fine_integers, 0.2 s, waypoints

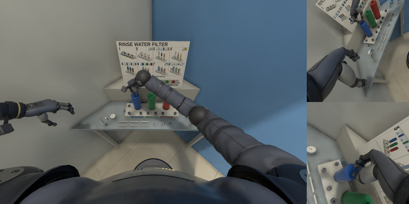R 566 125 211, 0 0 -100, 77 64 0, 10, tips 14 34 124, 24 60 125, 6 58 125, -10 42 56, -22 42 51. L 347 443 282, 1 0 -100, -79 62 0, 68, tips 15 -5 124, 24 -89 126, 6 -88 125, -10 -40 66, -22 -39 60. Base. Head 0 55. Camera 122 0 737, 57 0 -82, 0 -100 0
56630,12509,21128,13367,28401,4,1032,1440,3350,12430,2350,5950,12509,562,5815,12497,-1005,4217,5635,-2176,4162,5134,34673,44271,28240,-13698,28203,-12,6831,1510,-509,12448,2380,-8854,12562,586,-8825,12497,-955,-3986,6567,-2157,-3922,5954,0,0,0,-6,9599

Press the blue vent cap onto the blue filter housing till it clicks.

56643,12509,21081,13269,28487,36,0,1518,4339,12138,2256,5482,12394,553,5385,12313,-957,4096,5754,-2116,4075,5200,34747,44237,28250,-13699,28204,-10,6919,1507,-509,12447,2449,-8845,12552,587,-8879,12499,-967,-3924,6440,-2121,-3915,5868,5,-1,10,1,9597
